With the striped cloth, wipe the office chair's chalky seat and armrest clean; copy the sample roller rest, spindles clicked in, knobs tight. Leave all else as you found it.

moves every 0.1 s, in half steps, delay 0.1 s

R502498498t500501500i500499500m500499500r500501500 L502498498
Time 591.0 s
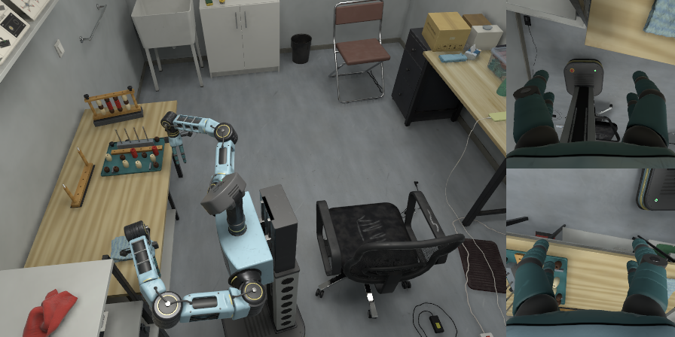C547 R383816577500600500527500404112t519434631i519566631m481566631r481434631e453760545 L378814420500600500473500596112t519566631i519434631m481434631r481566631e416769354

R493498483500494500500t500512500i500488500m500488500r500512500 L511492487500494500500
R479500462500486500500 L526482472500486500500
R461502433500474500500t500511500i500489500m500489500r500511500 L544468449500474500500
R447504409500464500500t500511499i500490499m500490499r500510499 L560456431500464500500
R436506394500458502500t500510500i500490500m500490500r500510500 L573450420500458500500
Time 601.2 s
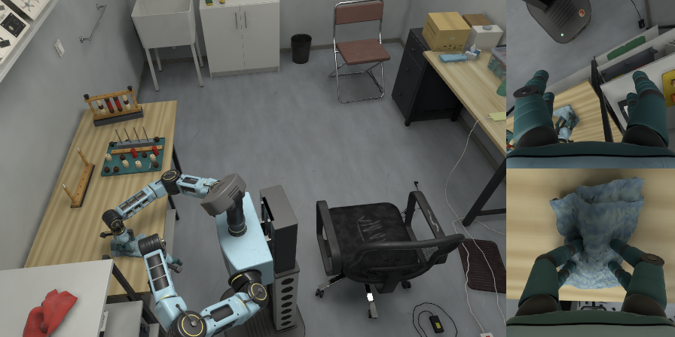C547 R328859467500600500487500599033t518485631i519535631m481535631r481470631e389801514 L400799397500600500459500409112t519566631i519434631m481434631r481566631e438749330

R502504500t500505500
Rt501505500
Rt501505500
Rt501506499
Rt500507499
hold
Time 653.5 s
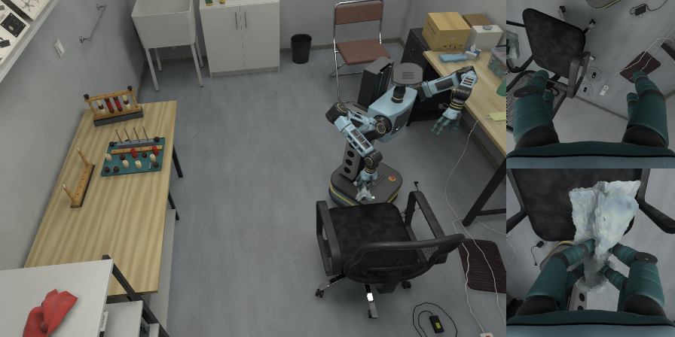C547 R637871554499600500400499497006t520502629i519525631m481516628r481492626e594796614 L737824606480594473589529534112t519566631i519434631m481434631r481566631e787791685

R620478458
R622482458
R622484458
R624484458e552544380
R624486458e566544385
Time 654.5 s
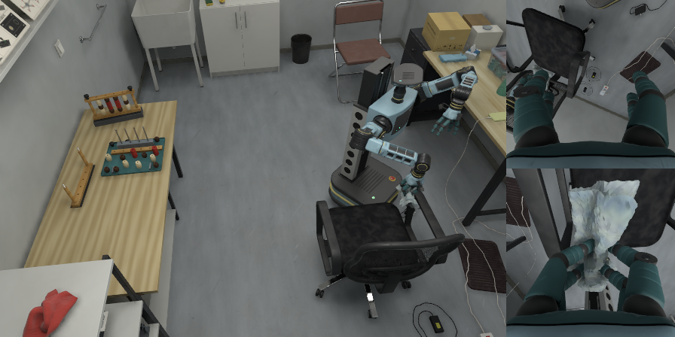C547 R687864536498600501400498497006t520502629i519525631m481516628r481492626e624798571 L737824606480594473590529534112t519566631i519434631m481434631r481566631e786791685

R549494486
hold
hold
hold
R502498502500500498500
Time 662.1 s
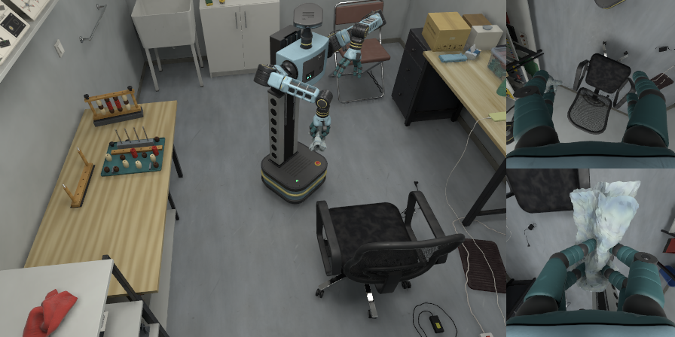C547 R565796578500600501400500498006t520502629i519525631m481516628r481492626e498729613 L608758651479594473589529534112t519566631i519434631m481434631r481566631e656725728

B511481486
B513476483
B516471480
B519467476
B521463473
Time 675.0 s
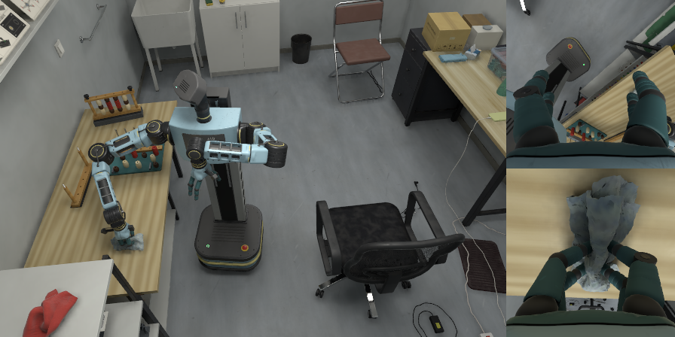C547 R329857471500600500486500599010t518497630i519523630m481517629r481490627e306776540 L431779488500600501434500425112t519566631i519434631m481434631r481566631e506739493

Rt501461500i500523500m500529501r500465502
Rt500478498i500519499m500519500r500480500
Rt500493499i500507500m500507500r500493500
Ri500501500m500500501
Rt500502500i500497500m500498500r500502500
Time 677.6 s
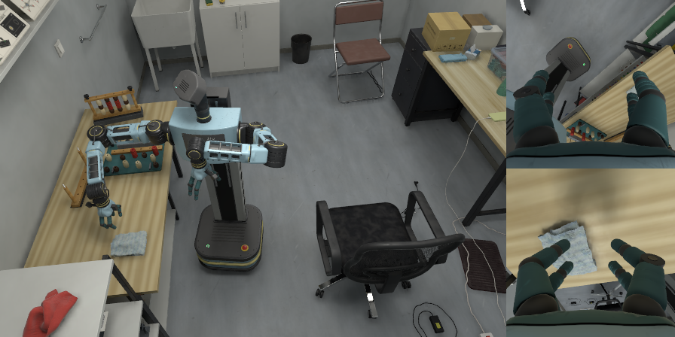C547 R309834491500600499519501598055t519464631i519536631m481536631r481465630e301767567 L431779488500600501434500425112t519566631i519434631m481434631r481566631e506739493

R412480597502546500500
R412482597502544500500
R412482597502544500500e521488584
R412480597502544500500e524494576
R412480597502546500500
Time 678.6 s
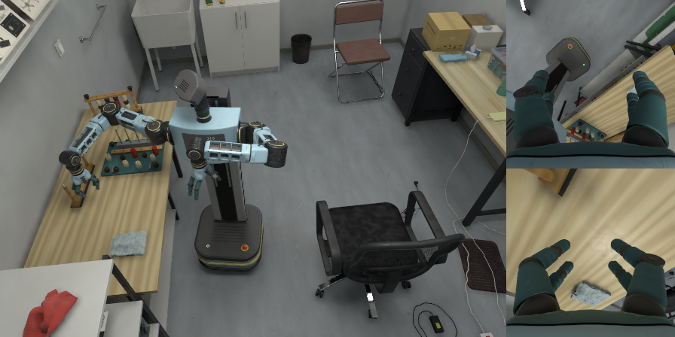C547 R270826533500600499577500563055t519464631i519536631m481536631r481465630e310761598 L431779488500600501434500425112t519566631i519434631m481434631r481566631e506739493

R414480597502544502500
R414480595502544500500
R412482597502546500500
R412482597502546502500
R414482595502546502500
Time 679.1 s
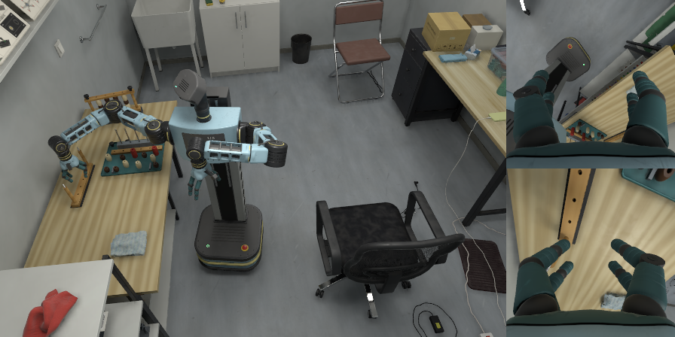C547 R250822554501600499594499533055t519464631i519536631m481536631r481465630e311761600 L431779488500600501434500425112t519566631i519434631m481434631r481566631e506739493

R416488591500544502500
R427506580500540502500
R445546560502528502500e483524466
R465576537502516502500e486532471
R482582519
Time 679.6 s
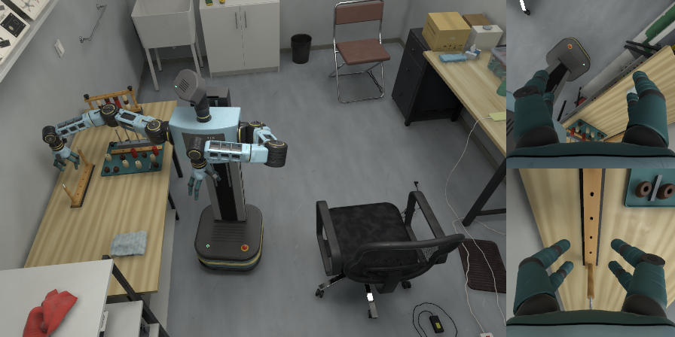C547 R235828570501600499600499507055t519464631i519536631m481536631r481465630e307764594 L431779488500600500434500425112t519566631i519434631m481434631r481566631e506739493

R493564507
R500536502502500504500
hold
hold
hold
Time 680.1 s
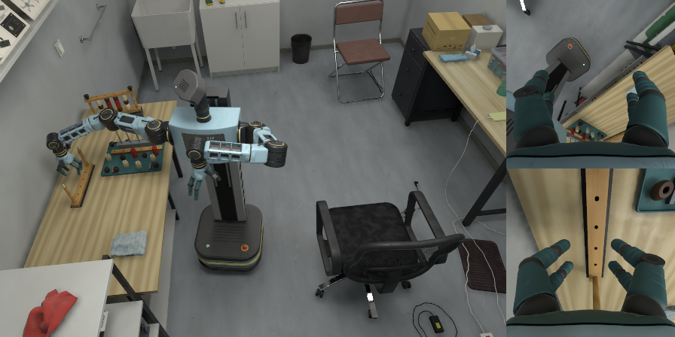C547 R234836571500600500600500506055t519464631i519536631m481536631r481465630e307767592 L431779488500600501434500425112t519566631i519434631m481434631r481566631e506739493

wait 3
R504498500
hold
hold
R502498500
hold
hold
R514532495
R523566492500498500500
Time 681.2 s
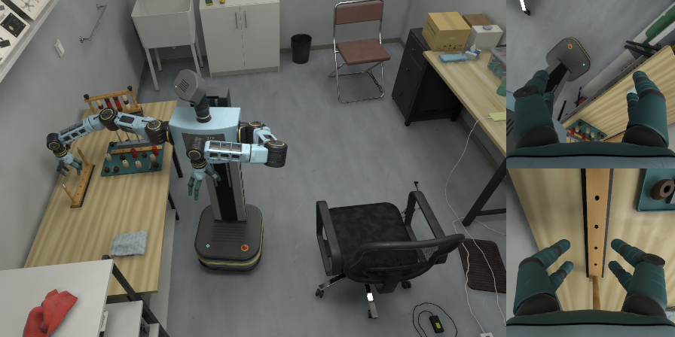C547 R234838570499600500600501506055t519464631i519536631m481536631r481465630e307767592 L431779488500600501434500425112t519566631i519434631m481434631r481566631e506739493

R521584492
R512582495
R506574500e492530477
R504566502500500500500
R502548502
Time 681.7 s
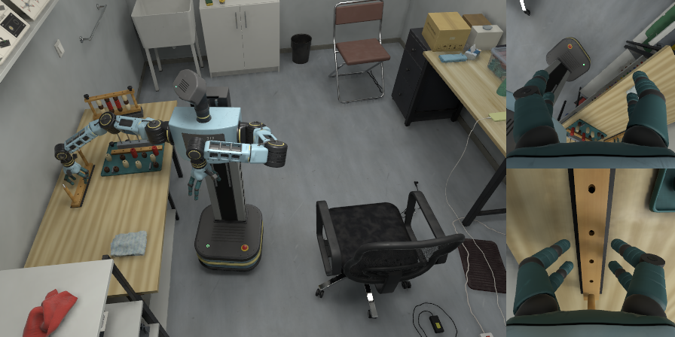C547 R237856569500600500600500507055t519464631i519536631m481536631r481465630e306772589 L431779488500600500434500425112t519566631i519434631m481434631r481566631e506739493

R502530502
hold
hold
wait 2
Rt500505500i500495500m500495500r500505500
hold
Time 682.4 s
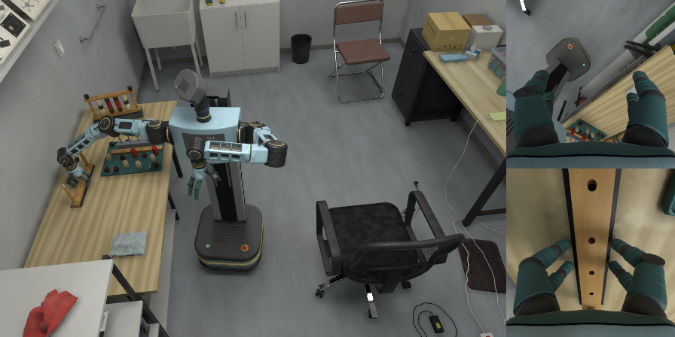C547 R237860569500600500600500507055t519465631i519536631m481536631r481465630e305774587 L431779488500600501434500425112t519566631i519434631m481434631r481566631e506739493

Rt500505500i500495500
Rt500505500i500495500m500495500r500504500
Rt500505500i500495500m500495500r500504500
Rt500505500i500495500r500504500
Rt500505500i500495500m500496500r500504500
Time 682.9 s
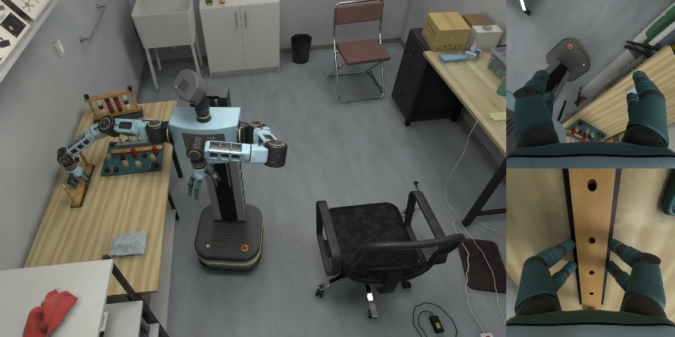C547 R237860569500600500600500507040t519473631i519529631m481529631r481471630e305774587 L431779488500600501434500425112t519566631i519434631m481434631r481566631e506739493

Rt500505500i500501500m500501500r500504500
Rt500499500i500501500r500504501
Rt500499500r500504501
Rt500505499i500492499m500493499r500505499
Rt500516495i500477493m500478494r500520493
Rt500524490i500464485m500465486r500533484
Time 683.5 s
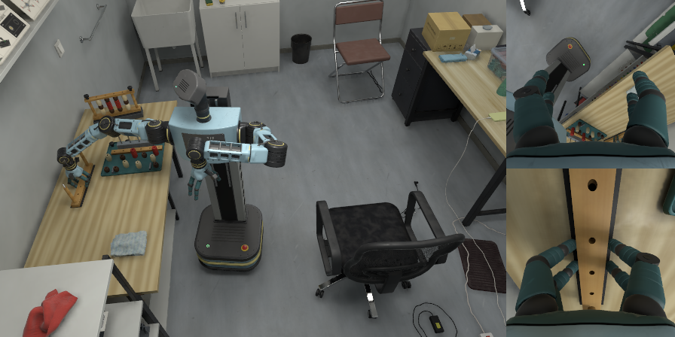C547 R237860569500600500600500507036t519476631i519528631m481528631r481475631e305774587 L431779488500600501434500425112t519566631i519434631m481434631r481566631e506739493

Rt500526489i500462482m500463483r500536481
Rr500535482
Rt500524490
R504492500
R504484500
R504470500
R504448500
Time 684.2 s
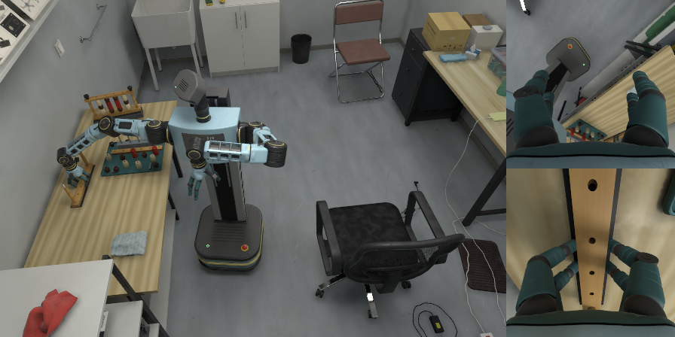C547 R237860569500600500600500507033t519477630i519527631m481527630r481477630e305773588 L430779488500600501434500425112t519566631i519434631m481434631r481566631e506739493

R510432495500494500500
R518426481500480500500
R527418470500468500500
R529422460500460500500e512480525
R534430457500456500500
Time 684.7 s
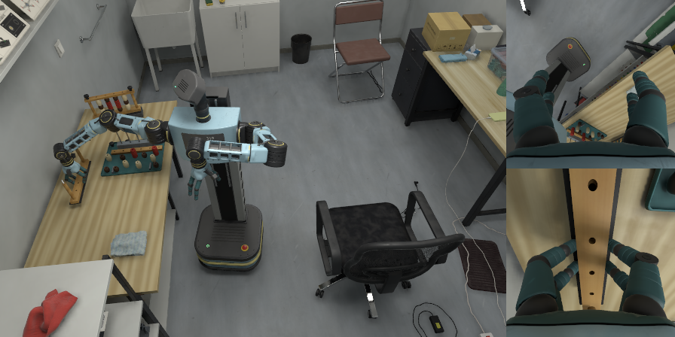C547 R239846565500600500598500520033t519477630i519527631m481527630r481477630e308767594 L431779488500600501434500425112t519566631i519434631m481434631r481566631e506739493

R534438455498454500500
R536442453498454500500
R536442453498454500500
R536444453500454500500
R534444455500454498500
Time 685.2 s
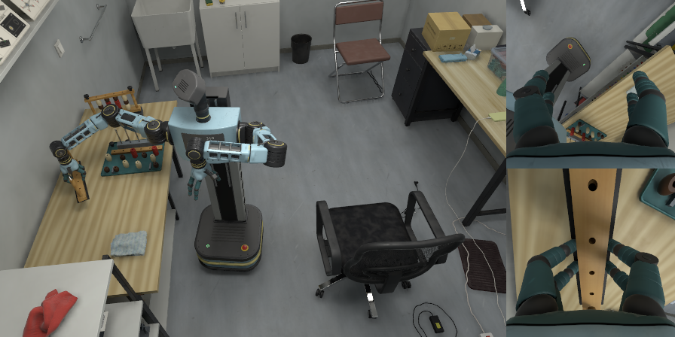C547 R246834555499600500585501552033t519477630i519527631m481527630r481477630e309764597 L431779488500600501434500425112t519566631i519434631m481434631r481566631e506739493

R534442455500454498500e497496494
R534442455498454498500e497500494
R534442453498454500500
R534442455500454500500
R536440455500454500500
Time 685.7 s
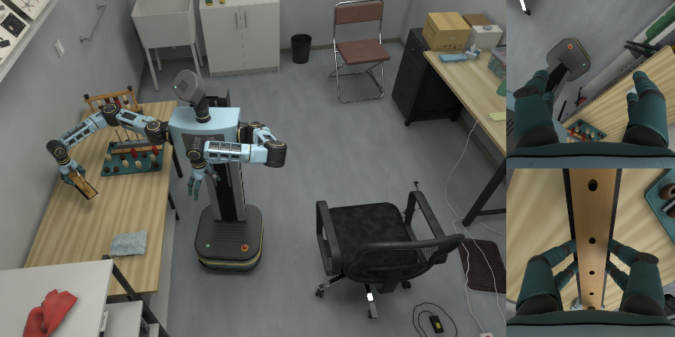C547 R253823544500600500562500579033t519477630i519527631m481527630r481477630e309763597 L431779488500600501434500425112t519566631i519434631m481434631r481566631e506740493

R536440455500454500500
R536440453498454500500
R534442453498454500500
R534442455500456500500
R534442455500456500500e488508475
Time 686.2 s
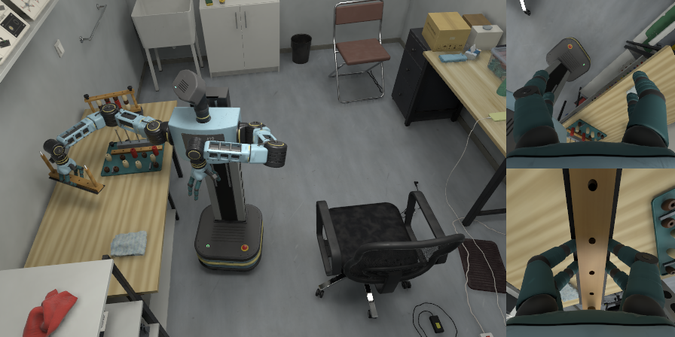C547 R260812534500600500530500595033t519477630i519527631m481527630r481477630e308761594 L431779488500600501434500425112t519566631i519434631m481434631r481566631e506740493

R536442455500454500500
R536440455500454500500
R536442455500454500500
R534440455500454500500
R531446460500460500500
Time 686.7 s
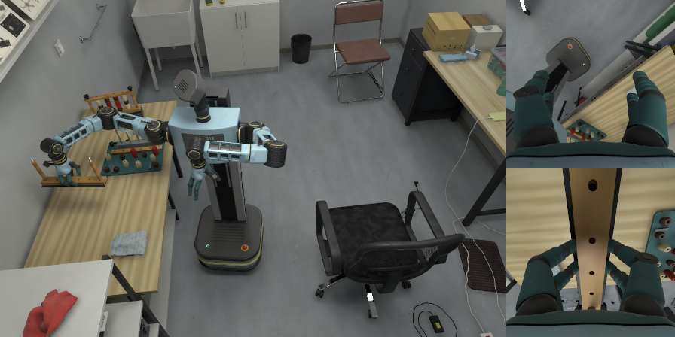C547 R267801523500600500496500600033t519477630i519527631m481527630r481477630e305762587 L431779488500600501434500425112t519566631i519434631m481434631r481566631e506739493

R527454468500468500500
R520466478498478500500
hold
hold
R504490502500498500500
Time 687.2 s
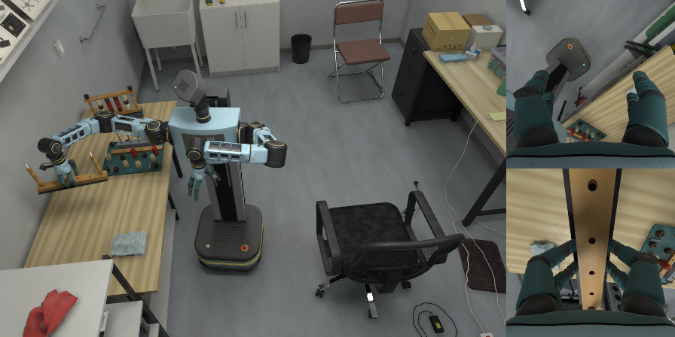C547 R270795517500600500476500597033t519477630i519527631m481527630r481477630e304762583 L431779488500600501434500425112t519566631i519434631m481434631r481566631e506739493

hold
hold
hold
B499500497
B496499489
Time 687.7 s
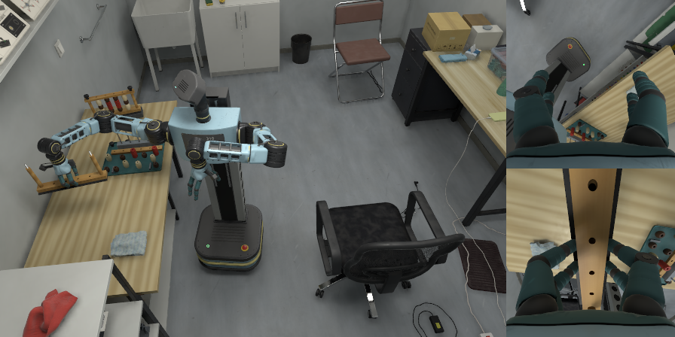C547 R270795517500600500476500597033t519477630i519527631m481527630r481477630e304762583 L430779488500600501434500425112t519566631i519434631m481434631r481566631e506739493

B492499478
B488498467
L503498508498500500500 B484498456
R503492506 L503498506 B480498447
R506492504 B477497439
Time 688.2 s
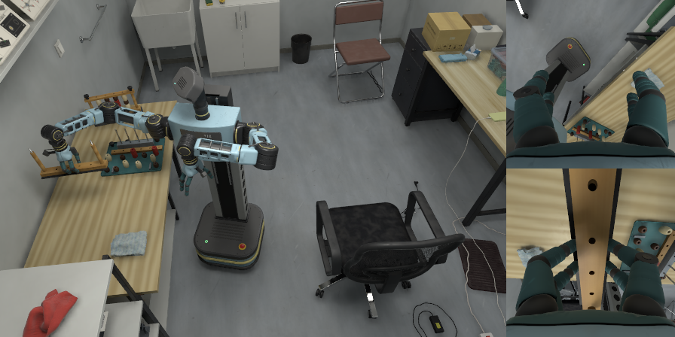C547 R263795548500600500490500599033t519477630i519527631m481527630r481477630e306762609 L418779496500600500424500435112t519566631i519434631m481434631r481566631e494739490

B475497432
Ri500462482r500534484 B473497427
B472497425
B471497424
B471498424
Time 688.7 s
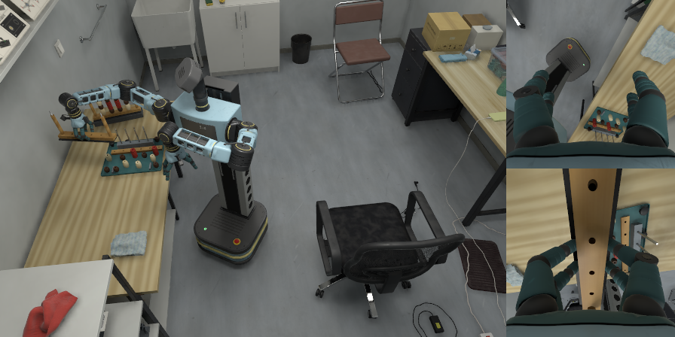C547 R263795610500600500517500598033t519477630i519527631m481527630r481477630e321762657 L397779518500600500409500459112t519566631i519434631m481434631r481566631e469739491

B472498426
B474497430
B477497436
B480498444
B483498453
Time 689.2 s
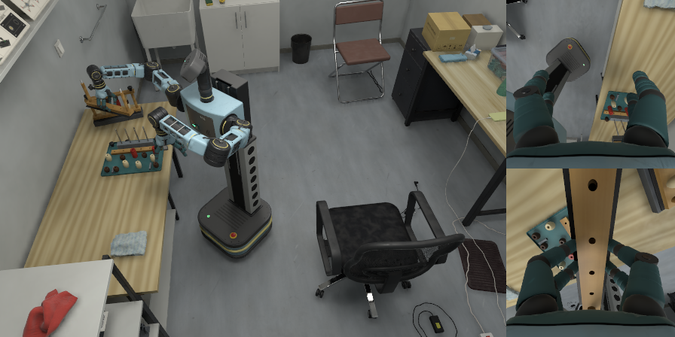C547 R278795665500600500542500591033t519477630i519527631m481527630r481477631e346762695 L384779542500600500401500483112t519566631i519434631m481434631r481566631e446739497

Rm500463482 B486498462
B490499473
B494499485
hold
hold
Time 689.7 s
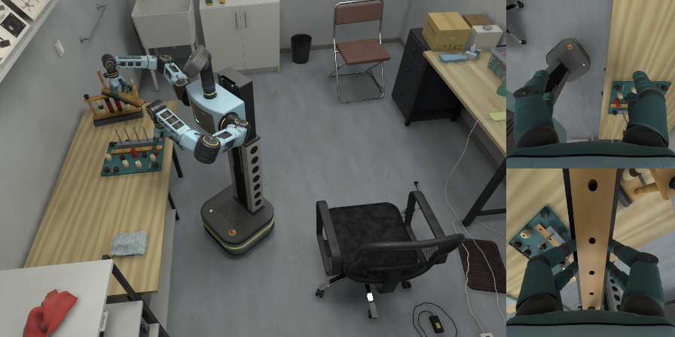C547 R287795683500600500550500587033t519477630i519527631m481527630r481477631e356762707 L382779551500600500400500492112t519566631i519434631m481434631r481566631e439739501

hold
hold
hold
R508514501500492500500
R506540497500484500500
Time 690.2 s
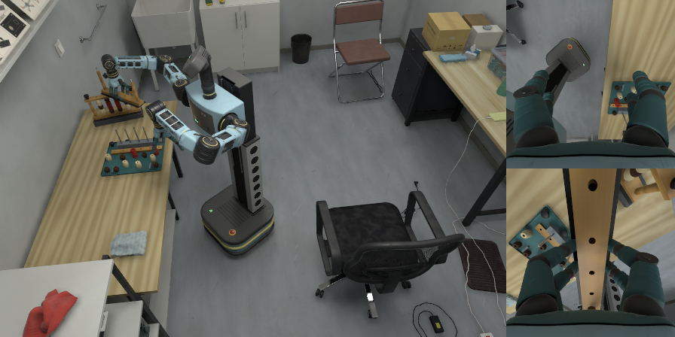C547 R287796682500600500549500587033t519477630i519527631m481527630r481477631e356762707 L382779551500600500400500492112t519566631i519434631m481434631r481566631e439739501

R505572492500474500500
R507590491500468502500
R509602491500466502500
R509606493500464502500
R509606493500464500500m500464483r500535482e494506498
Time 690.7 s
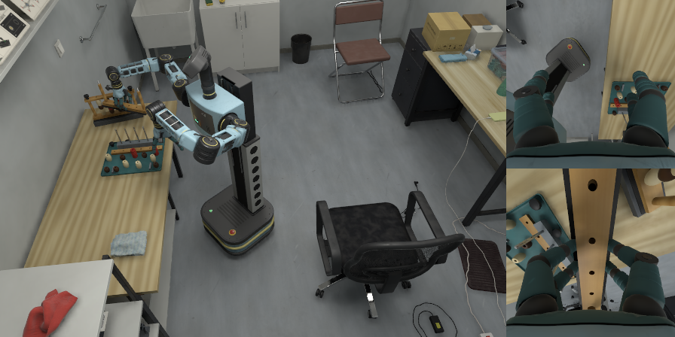C547 R287818681500600500528500596033t519477630i519527631m481526630r481477631e359762708 L382779550500600500400500492112t519566631i519434631m481434631r481566631e439739501

R509604493500462500500e488510495
R509604491500464500500e485512493
R509604491500464502500
R509606493500466502500
R506602495500470502500
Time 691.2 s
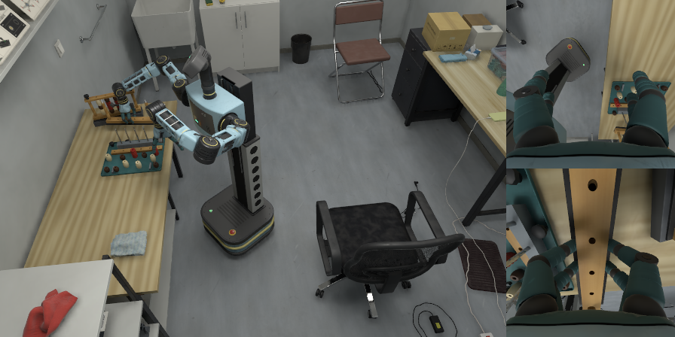C547 R288844679500600500500500600033t519477630i519527631m481527630r481477631e355764707 L382779550500600500400500492112t519566631i519434631m481434631r481566631e439739501

R506586497502480502500
R504562498
R504532498
hold
hold
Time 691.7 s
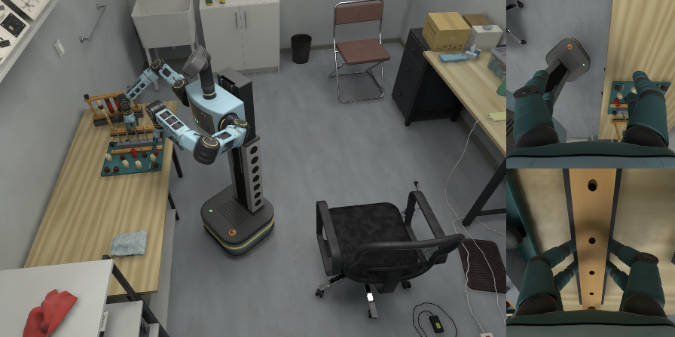C547 R288858679500600500491500600033t519477630i519527631m481527630r481477631e351766704 L381779550500600500400500492112t519566631i519434631m481434631r481566631e439739501

hold
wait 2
R504494498
R504496498
R504500498
R504500500
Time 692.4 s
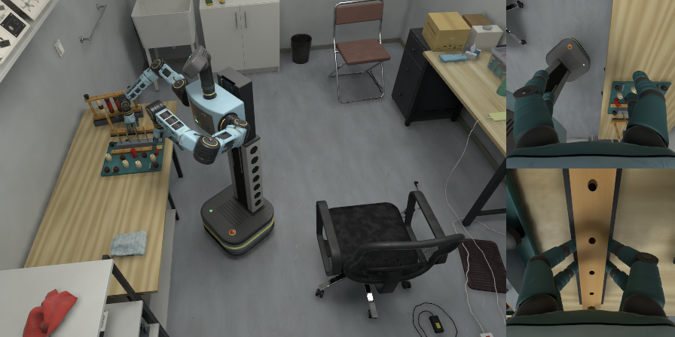C547 R288859679500600500492500600033t519477630i519527631m481527630r481477631e350766703 L382779550500600500400500492112t519566631i519434631m481434631r481566631e439739501

R504500500
R504500500
R502502498
R504492500
hold
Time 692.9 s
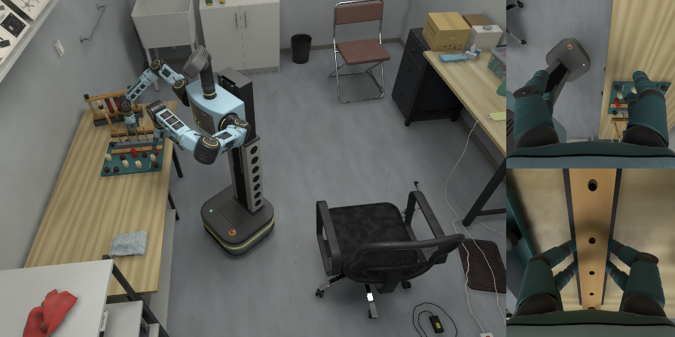C547 R288860679500600500492500600033t519477630i519527631m481527630r481477630e350766703 L382779550500600500400500492112t519566631i519434631m481434631r481566631e439739501

hold
hold
hold
hold
R502498498t500519493i500470488m500471489r500527488
Rt500507498i500489497m500490497r500510497
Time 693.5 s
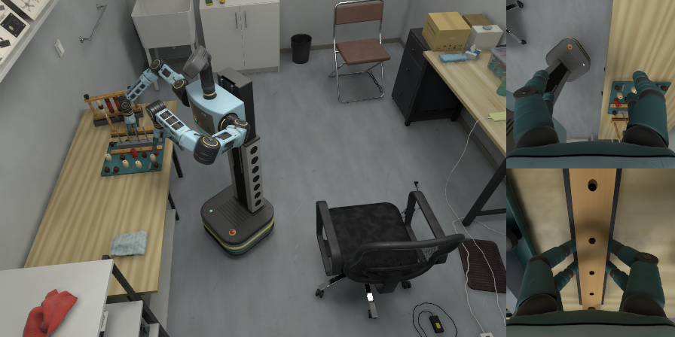C547 R288860679500600500492500600033t519477630i519527631m481527630r481477630e350766703 L382779550500600500400500492112t519566631i519434631m481434631r481566631e439739501

Rt500499500i500501500m500501500r500499500
Rt500497500i500503500m500503500r500497500
Rt500495500i500504500m500504500r500495500
Rt500488500i500509500m500510500r500488500
Ri500509500
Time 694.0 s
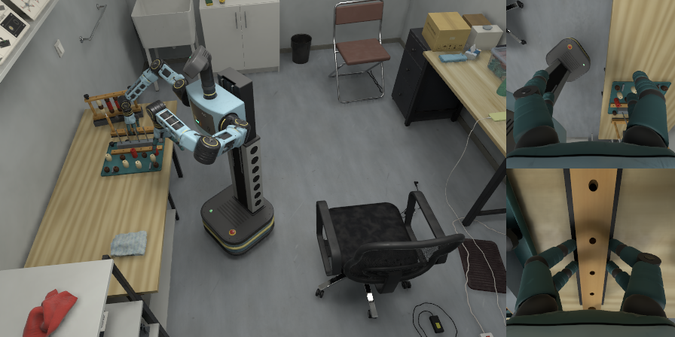C547 R288860679500600500492500600045t519471630i519532631m481532631r481471631e350766703 L382779550500600500400500492112t519566631i519434631m481434631r481566631e439739501

Ri500504500m500504500r500493500
hold
Rt500500501
R502494500
R502482500
R504464500
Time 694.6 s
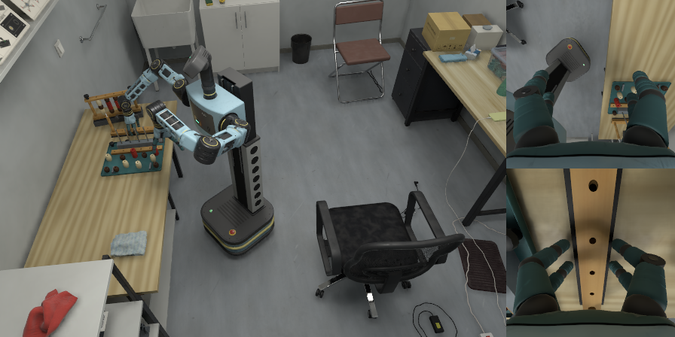C547 R288858679500600500492500600056t519464631i519537631m481537631r481465631e350766703 L382779550500600500400500492112t519566631i519434631m481434631r481566631e439739501

R506440498498498500500
R511420493498494500500
R524408480500484498500
R539404469500476496500
R547404460502468494500
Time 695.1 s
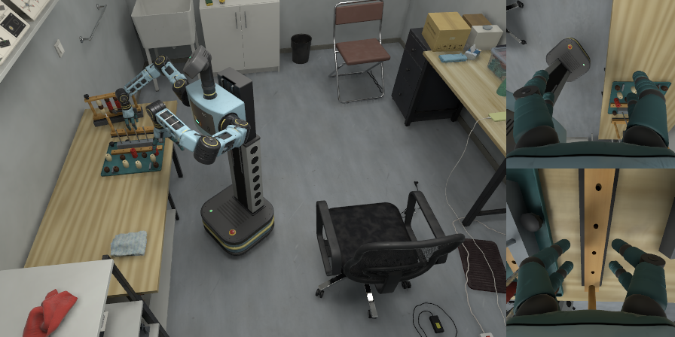C547 R291843676500600500484500599056t519464631i519537631m481537631r481465631e357762707 L382779550500600500400500492112t519566631i519434631m481434631r481566631e439739501

R552404458502466494500e529492514
R554406454500464494500e525496512
R556410452500464494500e517498507
R563424445501462492500e513500507
R571440438503462492500
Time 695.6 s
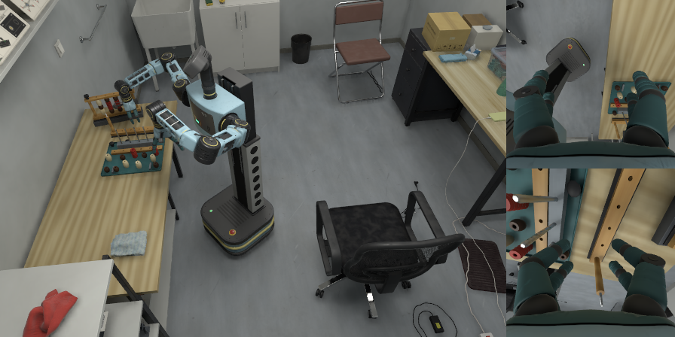C547 R304822664503600502455500589056t519464631i519537631m481537631r481465631e363761710 L382779550500600500400500492112t519566631i519434631m481434631r481566631e439739501

R580460430503462492500
R582478428502464494500
R573492438502470494500
R558498451500478496500
R537498469500486496500
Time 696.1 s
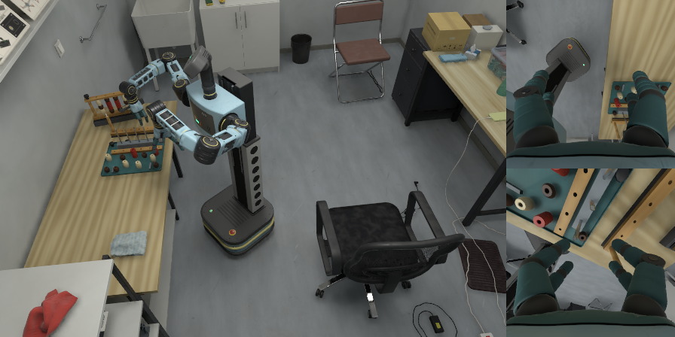C547 R318818652505600505437499578056t519464631i519537631m481537631r481465631e362760710 L382779550500600500400500492112t519566631i519434631m481434631r481566631e439739501

R519498486
hold
hold
hold
R502518498
R502540496
